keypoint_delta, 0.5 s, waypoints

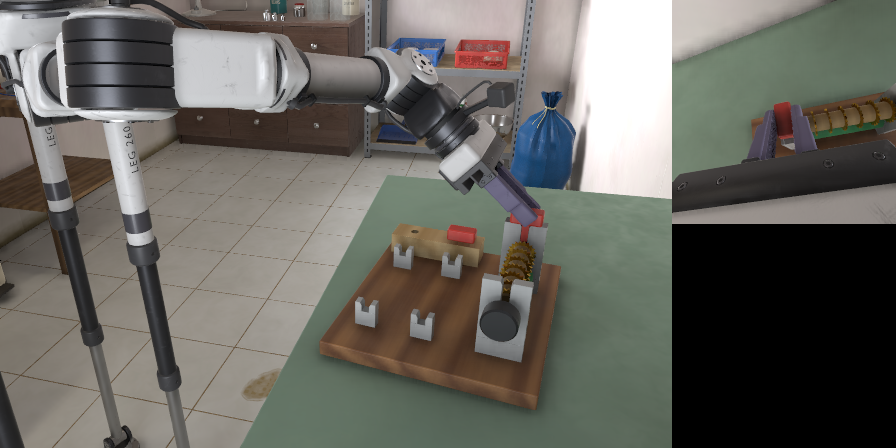R 236 318 682, 68 67 -29, -40 0 -92, 19. Camera 453, -1 44 90, 100 2 0

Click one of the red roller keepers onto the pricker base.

R500498500507502517492502482
